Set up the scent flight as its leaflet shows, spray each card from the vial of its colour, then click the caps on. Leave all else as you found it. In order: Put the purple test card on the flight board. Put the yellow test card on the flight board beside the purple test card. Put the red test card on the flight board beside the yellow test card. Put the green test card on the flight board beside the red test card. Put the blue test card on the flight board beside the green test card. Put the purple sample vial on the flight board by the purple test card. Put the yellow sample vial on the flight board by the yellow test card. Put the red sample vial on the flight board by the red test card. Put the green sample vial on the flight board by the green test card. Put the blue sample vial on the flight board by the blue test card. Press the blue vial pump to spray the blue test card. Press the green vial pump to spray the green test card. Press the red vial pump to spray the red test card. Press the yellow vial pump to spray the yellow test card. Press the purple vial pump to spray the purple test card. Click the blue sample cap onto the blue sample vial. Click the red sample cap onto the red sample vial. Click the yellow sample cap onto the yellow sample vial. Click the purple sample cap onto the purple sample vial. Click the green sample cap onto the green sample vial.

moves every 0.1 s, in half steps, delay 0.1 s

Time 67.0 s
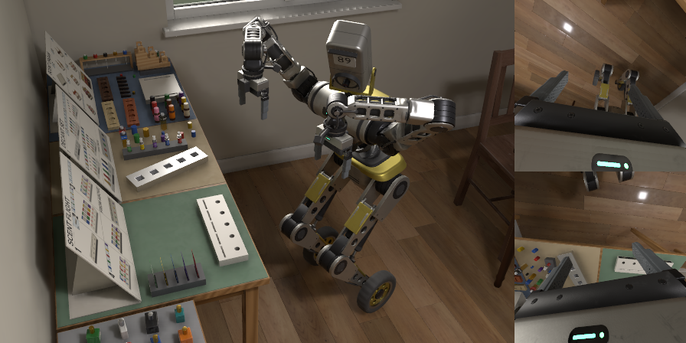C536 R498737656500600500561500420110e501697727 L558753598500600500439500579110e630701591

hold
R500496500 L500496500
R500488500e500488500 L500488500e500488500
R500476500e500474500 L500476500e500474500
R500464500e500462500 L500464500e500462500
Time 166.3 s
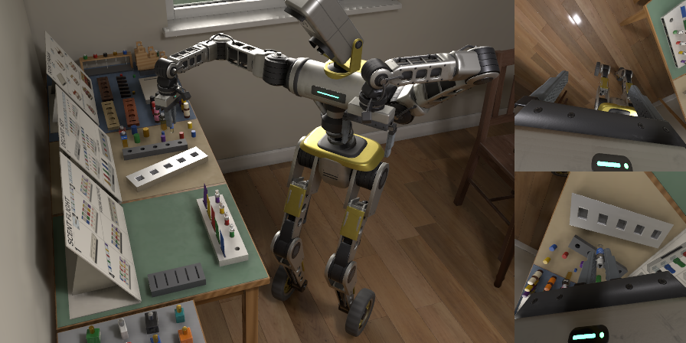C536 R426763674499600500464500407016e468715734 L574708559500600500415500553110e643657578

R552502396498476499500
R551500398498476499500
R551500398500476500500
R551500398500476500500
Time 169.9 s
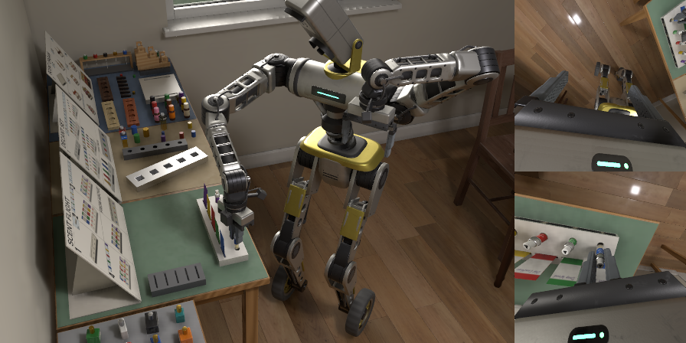C536 R486788554500600500566500425016e469718623 L574708559500600500415500553110e643657578

R500512500
hold
hold
hold
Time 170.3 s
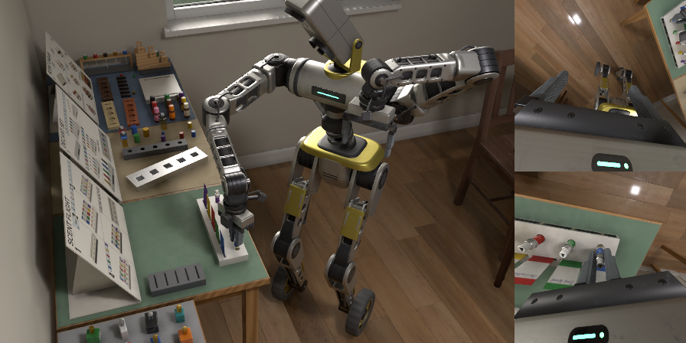C536 R486790554501600500566500425016e469719622 L574708559500600500415500553110e643657578

R500512500
R500522500501500503516
R500520500
hold
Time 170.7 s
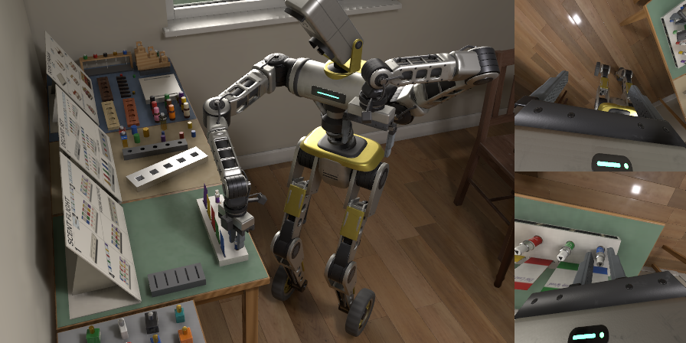C536 R486793554500600500566501425032e470720622 L574708559500600500415500553110e643657578

hold
R500496500
R500476500
R498456499
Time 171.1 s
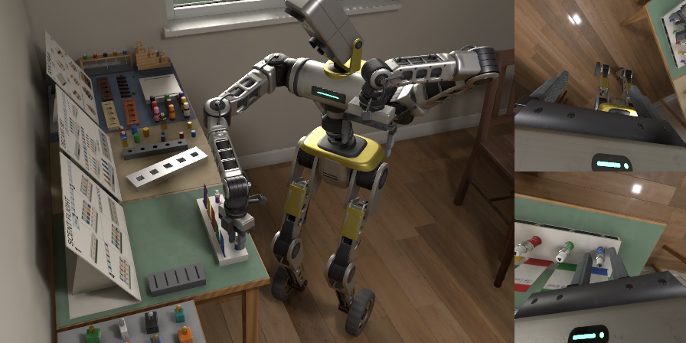C536 R486793554499600500566501425032e470720622 L574708559500600500415500553110e643657578

R500448500
R502452501
R502468501
R502486501
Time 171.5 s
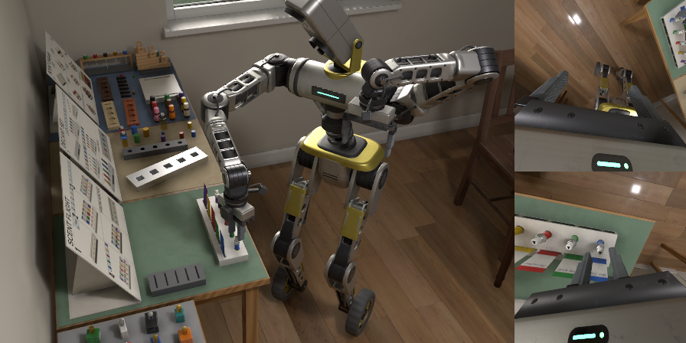C536 R486782554499600500566500425032e469715623 L574708559500600500415500553110e643657578

R502496501
hold
hold
R500500500500500500468
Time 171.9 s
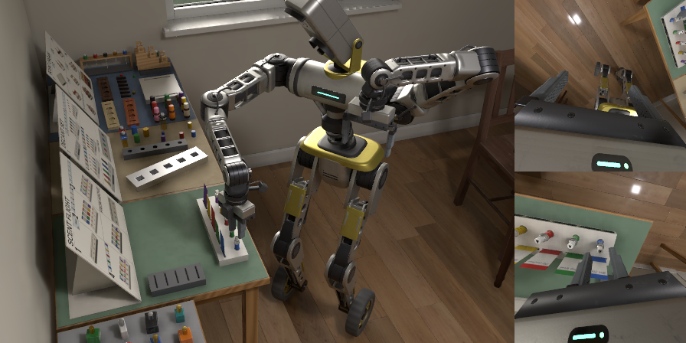C536 R486781554499600500566501425032e468714623 L574708559500600500415500553110e643657578

hold
hold
hold
R500504500
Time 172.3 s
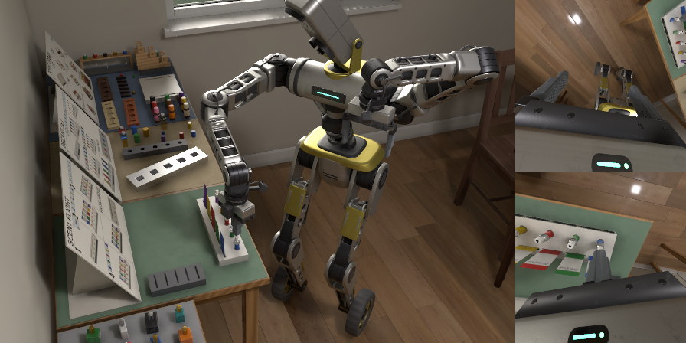C536 R486781554499600500566501425000e468714623 L574708559500600500415500553110e643657578

R500516500
R500528500
R500530500
R500524500
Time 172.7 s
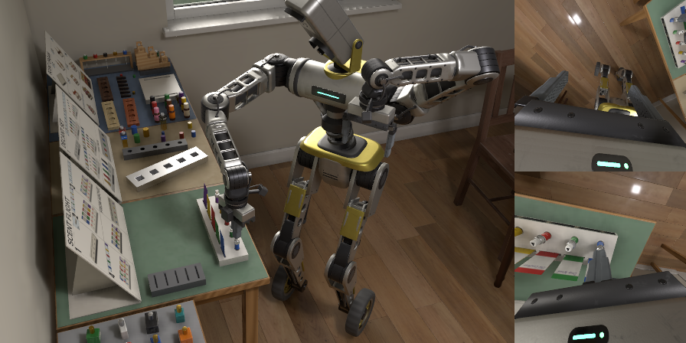C536 R486785554499600500566501425000e469716623 L574708559500600500415500553110e643657578

hold
R499516502
hold
hold
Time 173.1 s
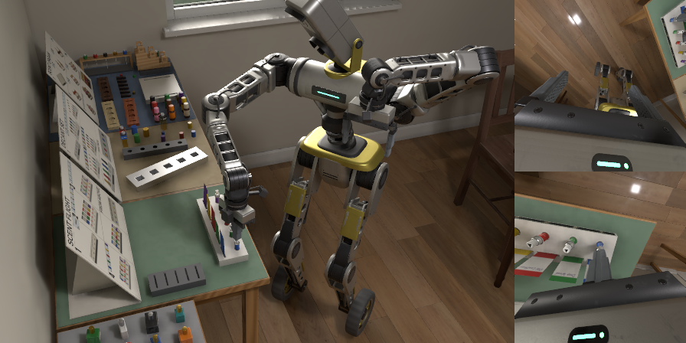C536 R487786554499600500566500425000e469717622 L574708559500600500415500553110e643657578

R500496504
R497480510
R491476527
R484482544
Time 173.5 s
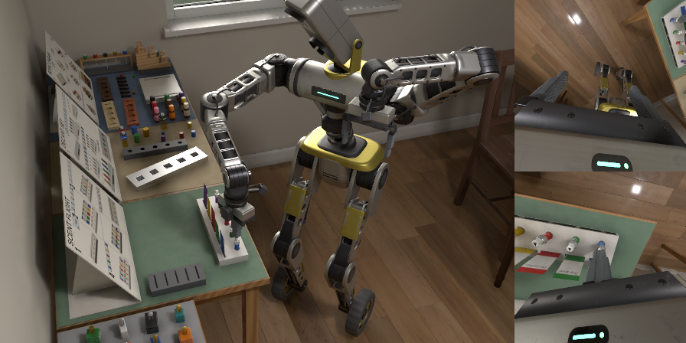C536 R486783555499600500566501425000e468716623 L574708558500600500415500553110e643657578

R481494554
R481504554
R487516539
R494524522
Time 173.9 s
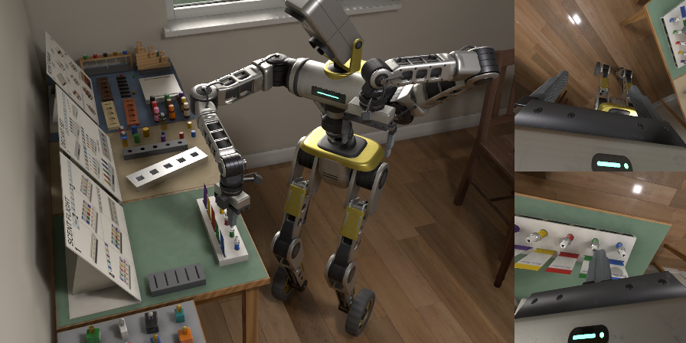C536 R482783566499600500566500425000e460714632 L574708559500600500415500553110e643657578

R498526508
R499522502
hold
R499516502
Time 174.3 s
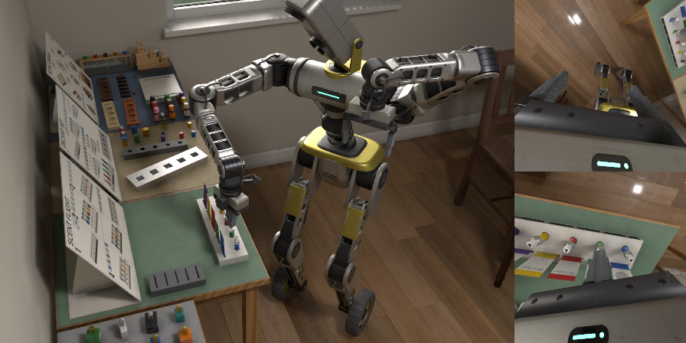C536 R482786568499600499566500425000e458715634 L574708559500600500415500553110e643657578

hold
hold
R500496504e498492503
R499480511e492480509
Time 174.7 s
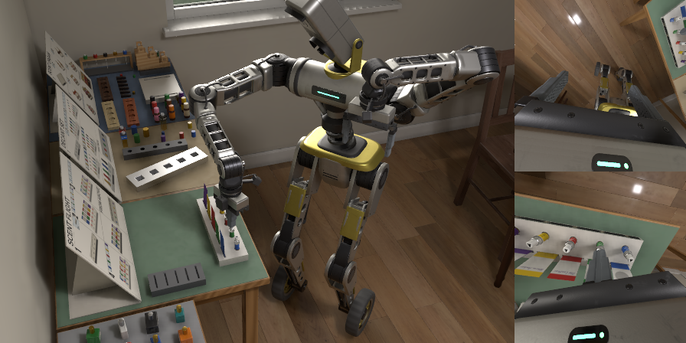C536 R482785568499600500566500425000e458715634 L574708559500600500415500553110e643657578

R491478527
R484482544
R481492554
R482504552
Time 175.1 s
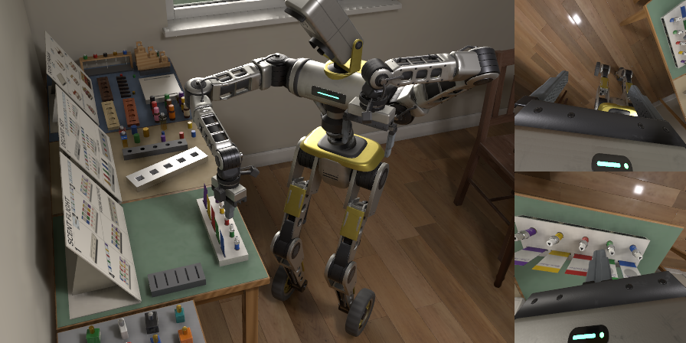C536 R480782575499600500566500425000e455712639 L574708559500600500415500553110e643657578

R488516537
R494524522
R498526508
R499524502
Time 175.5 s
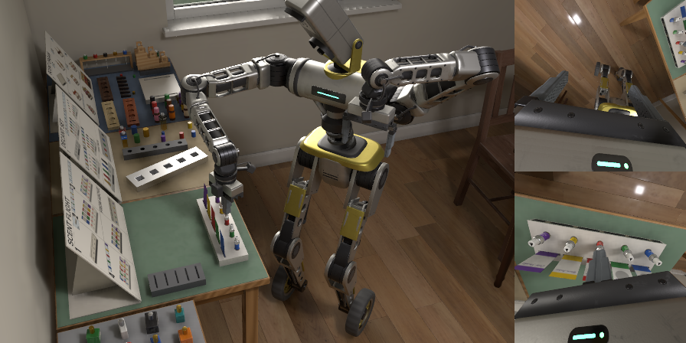C536 R477785581499600500566500425000e451713646 L574708559500600500415500553110e643657578

hold
R499516502
hold
hold
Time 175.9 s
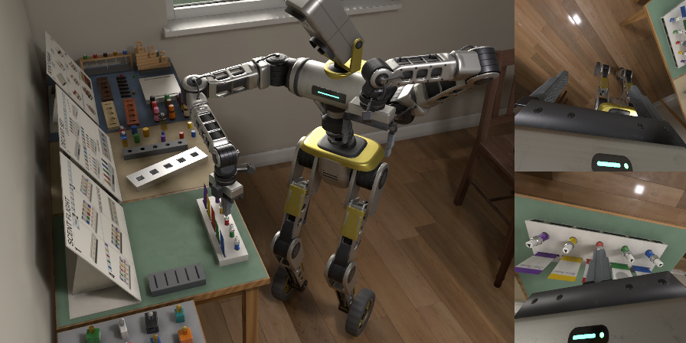C536 R478786581499600499566500425000e451713646 L574708559500600500415500553110e643657578

R500496504
R497480510
R490478526
R484482544
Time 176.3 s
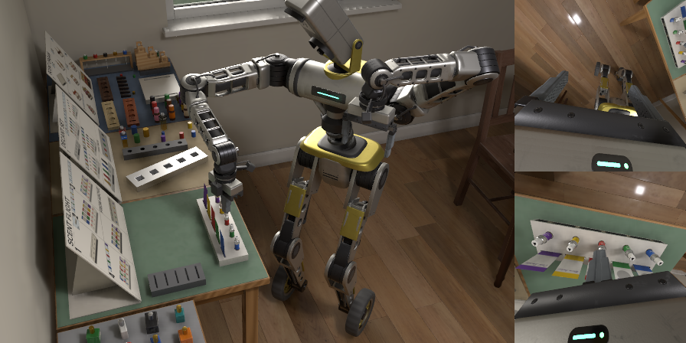C536 R477783583499600500566501425000e450713647 L574708559500600500415500553110e643657578

R483494555
R484504553
R487516539
R493524521
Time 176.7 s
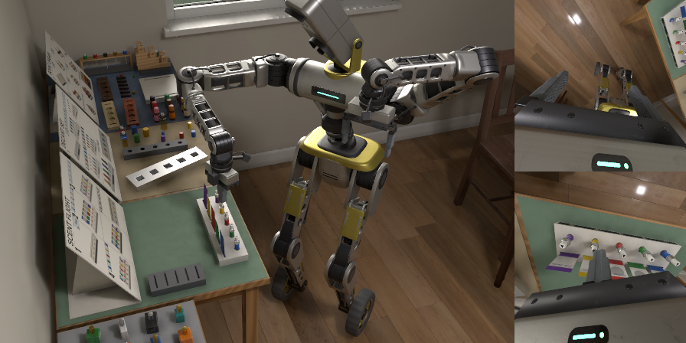C536 R474783594499600500566500425000e446711657 L574708559500600500415500553110e643657578

R498526508
R499522502
R499518502
hold
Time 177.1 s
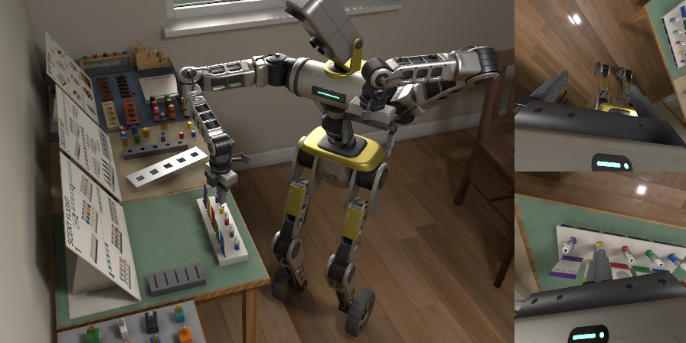C536 R473786595499600499566500425000e446713659 L574708559500600500415500553110e643657578

hold
R500496504
R497480510
R491478527
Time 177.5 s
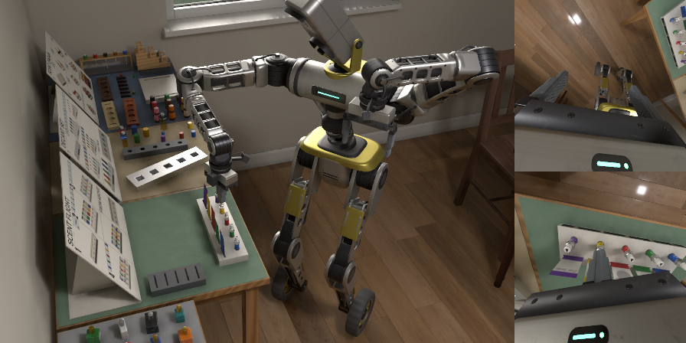C536 R473785596499600500566501425000e446713660 L574708559500600500415500553110e643657578

R486482545
R481494554
R482504552e492494555
R487516539e496500539
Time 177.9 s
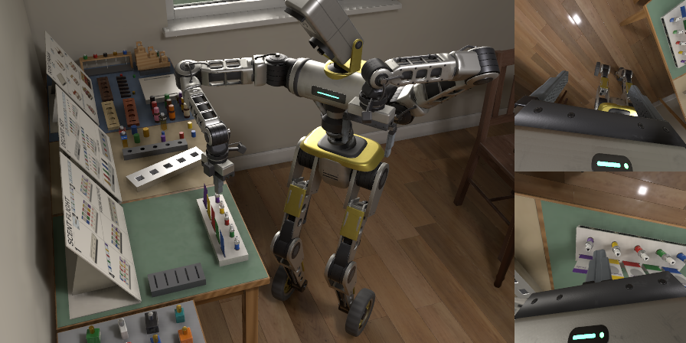C536 R470782605499600500566500425000e444711669 L574708559500600500415500553110e643657578

R493524521e498506520
R498526508e500510504
R499522502e500508500
R499518502e501506494
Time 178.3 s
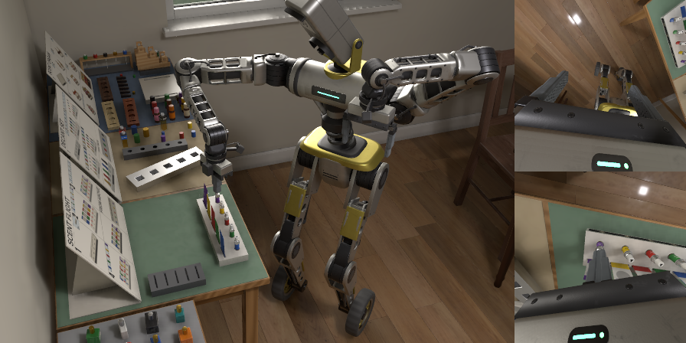C536 R469786609499600500566500425000e443712674 L574708559500600500415500553110e643657578

Re500502496
hold
hold
R500486504501504498528
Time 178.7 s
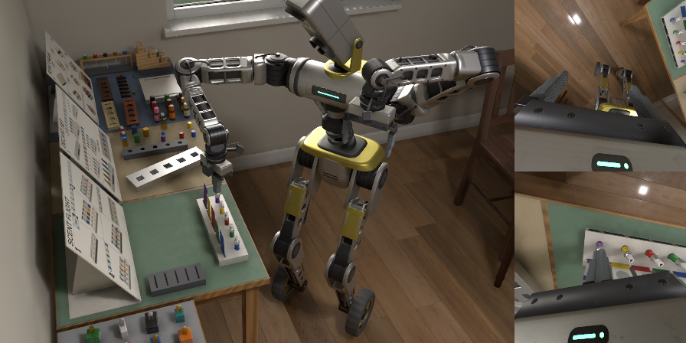C536 R468786609499600499566500425000e443712674 L574708559500600500415500553110e643657578

R498454508501508498500
R490434534500520500500
R483434564500530500500
R476456592502536501500
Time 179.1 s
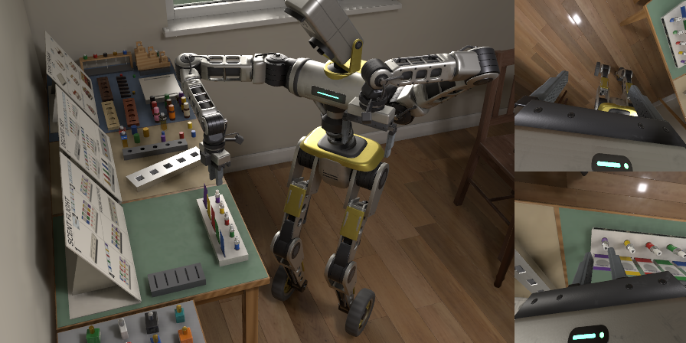C536 R467776614500600500558500418028e443709679 L574708558500600500415500553110e643657578

R471478605502538501500
R470492610500536500500
R470498610500536500500
R469500611501536498500
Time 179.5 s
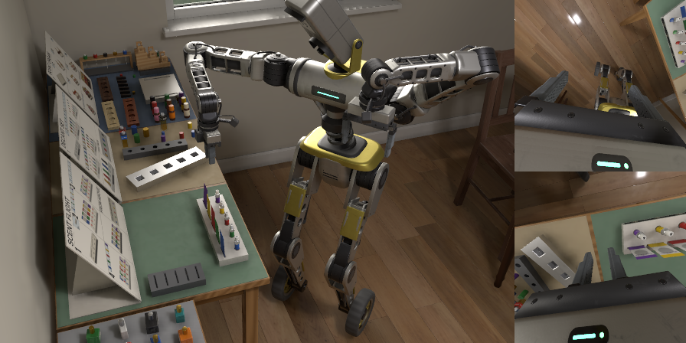C536 R461771636499600499534500406028e448709704 L574708559500600500415500553110e643657578

R468500610503536499500
R470500610502536501500e581518605
R470502610502536501500e588522593
R470502610500536500500
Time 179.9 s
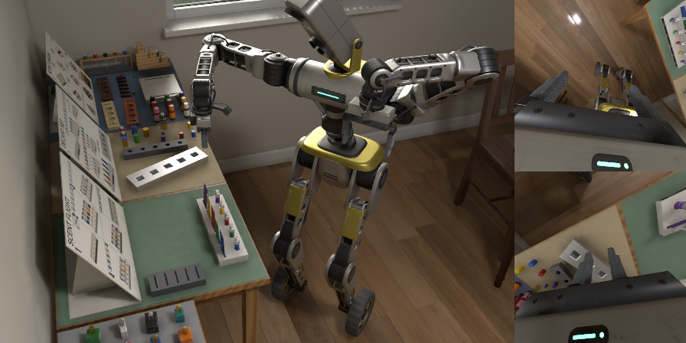C536 R455771659499600500508500400028e462713728 L574708559500600500415500553110e643657578

R468500610501536498500
R468500610502536501500
R470500610502536501500e584510543
R470500610500536500500e581508536
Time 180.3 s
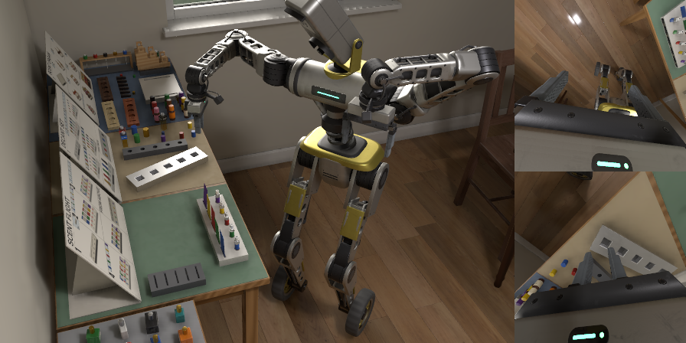C536 R448771683500600500481500402028e482715744 L574708559500600500415500553110e643657578

R469502611500536500500e570506526
R469504611502536501500e558500519
R471508605502536501500e546504512
R477516586503530499500e527504506
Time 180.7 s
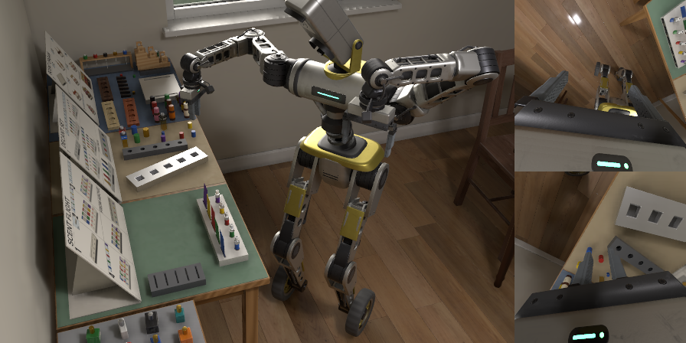C536 R441772709500600500453500412028e500717751 L574708559500600500415500553110e643657578

R484522562501520498500e519506504
R489520535500510500500e508502502
R494512515e506504501
Re500502500
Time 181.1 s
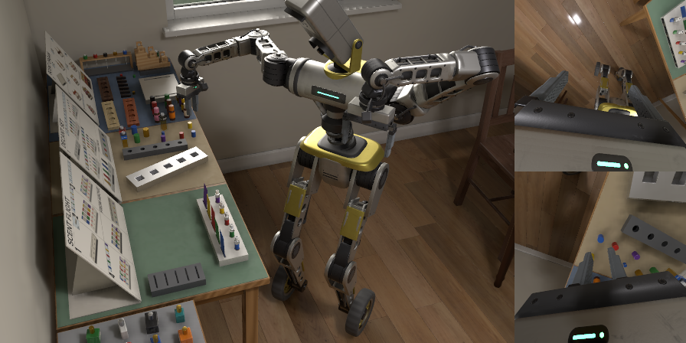C536 R438776718500600500444500417028e503718751 L574708559500600500415500553110e643657578

hold
hold
hold
hold
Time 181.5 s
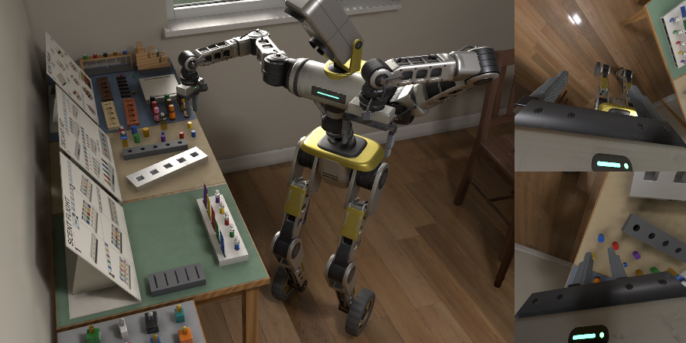C536 R438776718500600500444500417028e502718751 L574708559500600500415500553110e643657578

R500502500
R498516499
R497540498
R497564496e493518496
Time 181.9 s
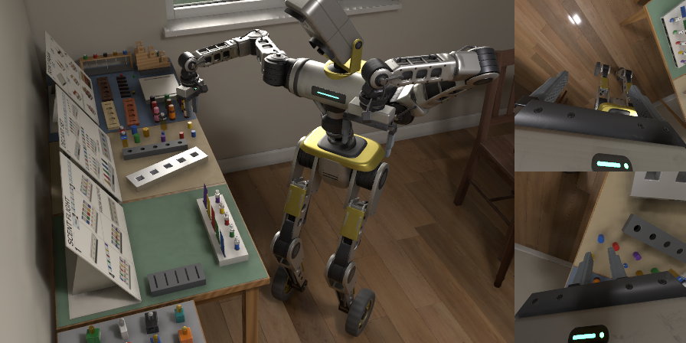C536 R438778718500600500444500417028e502718751 L574708559500600500415500553110e643657578

R499580497
R500580500e486500497
R500568500e483490497
R500548500e486496497
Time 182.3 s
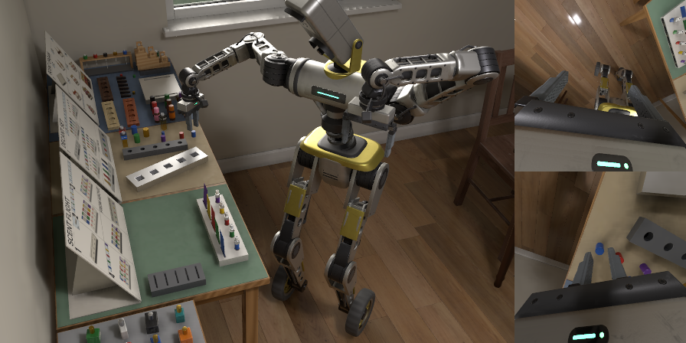C536 R438795718500600500444500417028e500720750 L574708559500600500415500553110e643657578

R500530500e492498498
R500516500e494496499
R500506500e496494500
hold
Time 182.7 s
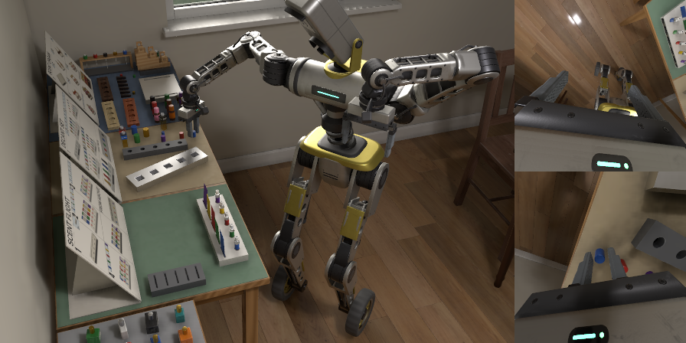C536 R438801718500600500444500417028e497719749 L574708559500600500415500553110e643657578

hold
R500500500500500500472
hold
hold
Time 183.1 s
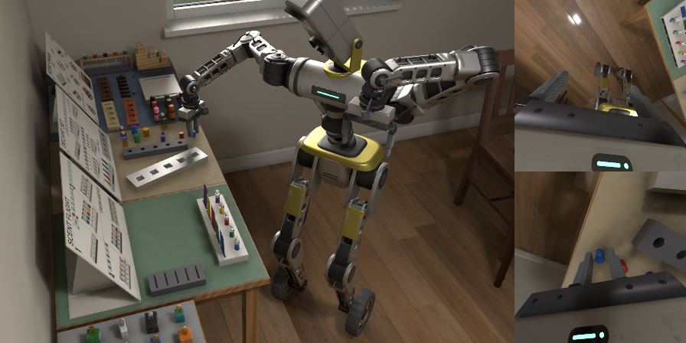C536 R438801718500600500444500417017e497719749 L574708559500600500415500553110e643657578

hold
R500484500
R500454500
R500422500e517476507
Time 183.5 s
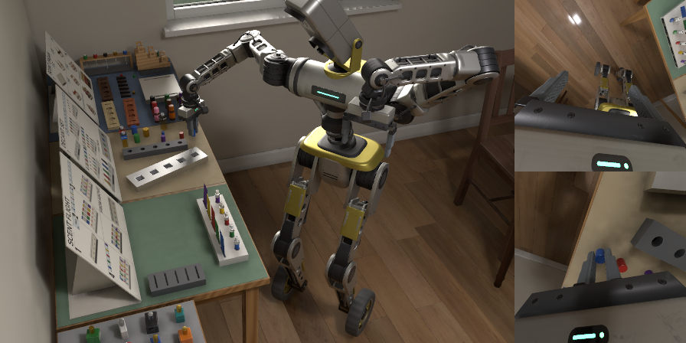C536 R438798718500600500444500417017e497718750 L574708559500600500415500553110e643657578

R500400500e523478508
R504396489e513474505
R511404467e505476503
R519426437e488486498
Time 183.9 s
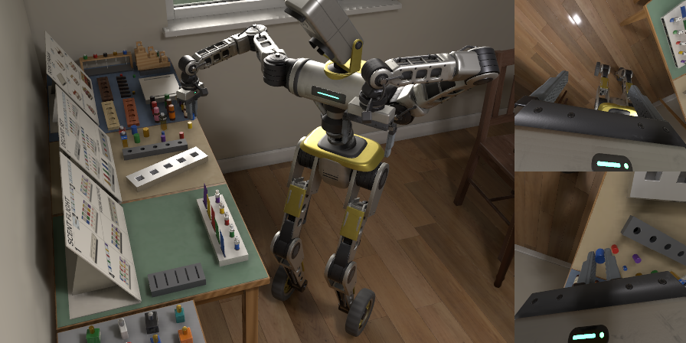C536 R439778716500600500444500417017e501713751 L574708559500600500415500553110e643657578

R525456411e470492492
R529482395e456498489
R531492391e445500483
R532498390e431502472
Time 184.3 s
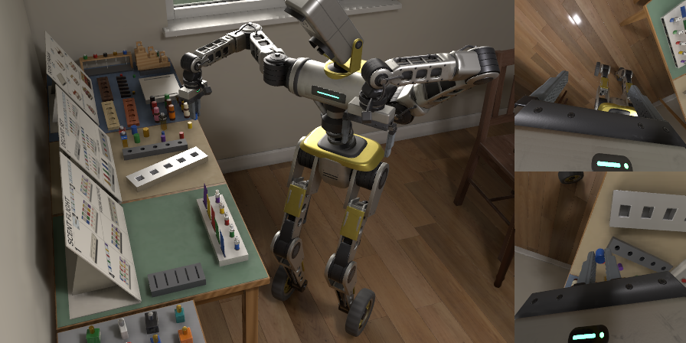C536 R444769697500600501444500417017e495711750 L574708559500600500415500553110e643657578

R532500390e423500466
R532502390e415502455
R532500390e411502443
R532500390e408502432
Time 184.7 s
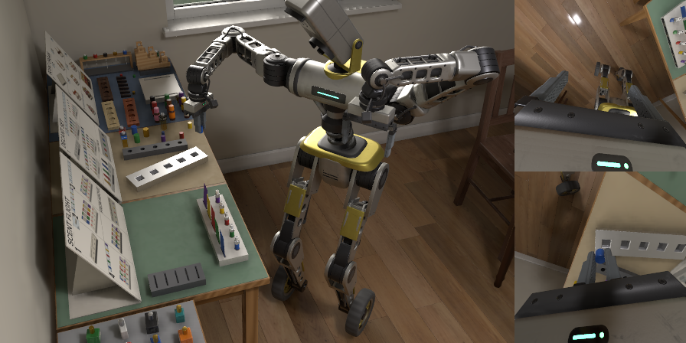C536 R451769674500600501444501417017e479711742 L574708559500600500415500553110e643657578

R531500391
R531500391
R532498390
R532500390
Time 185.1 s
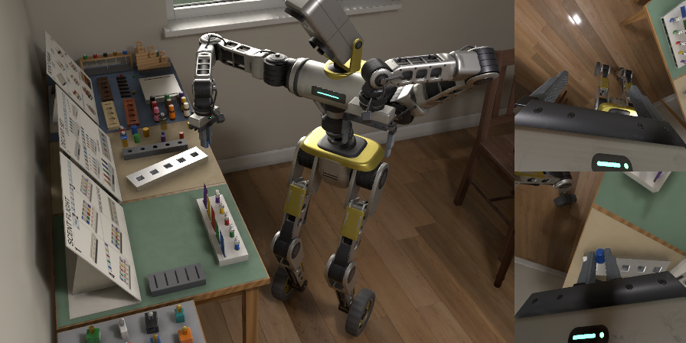C536 R458769650500600501444501417017e459711725 L574708559500600500415500553110e643657578

R534500391
R533500392
R531500391e463496374
R532500390e478494375
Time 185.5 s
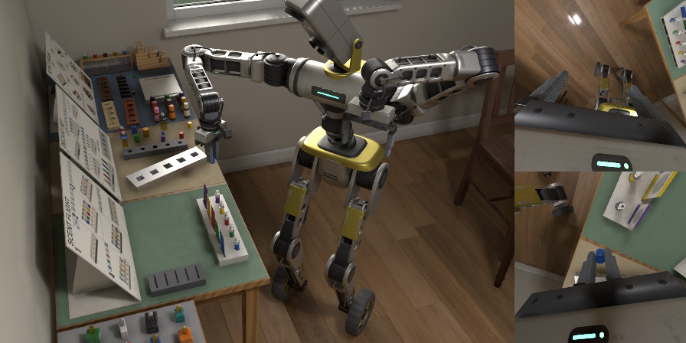C536 R465769627500600501444501417017e446711699 L574708559500600500415500553110e643657578

R532500390e491496378
R532500390e500498381
R532500390e510498384
R532498390
